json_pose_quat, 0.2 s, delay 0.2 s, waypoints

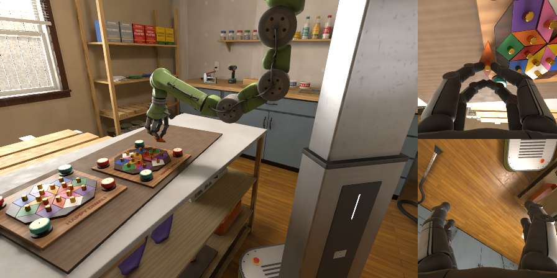R 315 -425 147, 0 0 -100, 0 100 0, 126, tips 18 -74 147, 18 74 147, -18 74 147, -18 -74 147. L 342 598 87, 15 15 -98, -71 70 -1, 8, tips 18 12 147, 18 -12 147, -18 -7 146, -18 5 146. Base. Camera -613 558 442, 91 -19 -37, -20 -98 2
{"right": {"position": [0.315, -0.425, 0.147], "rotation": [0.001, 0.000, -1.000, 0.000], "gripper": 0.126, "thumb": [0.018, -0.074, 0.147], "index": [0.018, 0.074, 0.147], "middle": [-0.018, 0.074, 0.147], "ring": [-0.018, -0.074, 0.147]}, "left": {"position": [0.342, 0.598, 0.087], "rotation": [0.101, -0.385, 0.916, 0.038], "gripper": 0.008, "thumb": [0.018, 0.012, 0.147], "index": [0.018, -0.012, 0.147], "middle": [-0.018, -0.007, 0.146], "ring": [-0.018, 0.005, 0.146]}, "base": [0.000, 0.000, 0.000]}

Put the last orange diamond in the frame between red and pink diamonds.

{"right": {"rotation": [0.000, 0.000, -1.000, 0.000]}, "left": {"position": [0.244, 0.630, 0.086], "rotation": [0.099, -0.305, 0.947, 0.033], "gripper": 0.000, "thumb": [0.018, 0.002, 0.143], "index": [0.018, 0.003, 0.140], "middle": [-0.018, 0.005, 0.140], "ring": [-0.018, -0.007, 0.140]}, "base": [0.001, 0.000, -0.001]}
